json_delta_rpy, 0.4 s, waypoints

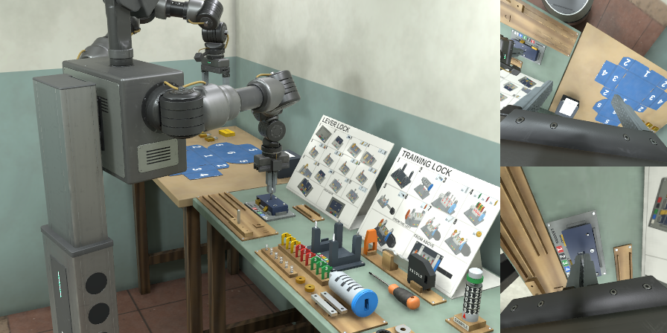R 571 -5 874, 0 0 -100, 97 -25 0, 3. L 562 293 1158, 0 0 -100, 0 100 0, 110. Base. Camera -725 -1514 1609, 59 74 -31, 78 -62 0

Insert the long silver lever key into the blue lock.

{"right": {"position": {"x": 0.0, "y": 0.0, "z": -0.1}, "grip": 0.17}, "left": {"position": {"x": -0.2, "y": -0.3, "z": 0.2}}, "base": {"forward": 0.2, "left": 0.0, "turn_left": 0.0}}
